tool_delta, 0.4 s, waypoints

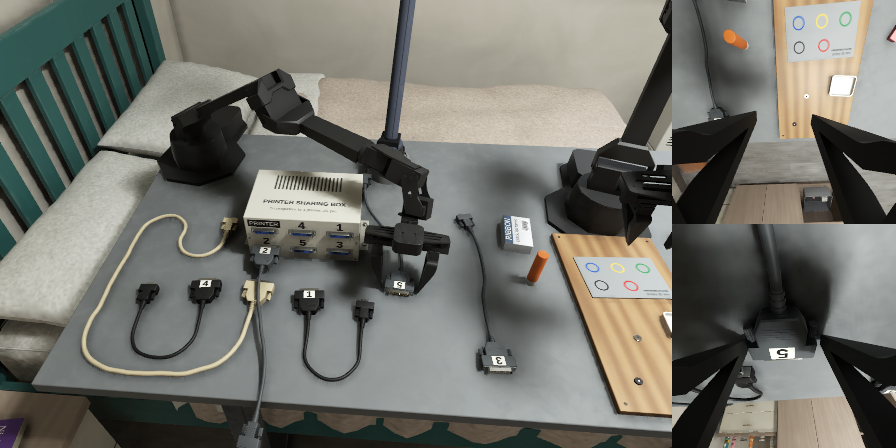R 118 661 537, -9 90 -43, 98 1 -19, 66. L 447 461 452, 2 100 1, 99 -1 -16, 50. Camera 676, 0 69 73, 100 0 0

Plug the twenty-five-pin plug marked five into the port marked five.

R500502500500500500495 L499501500499500500499
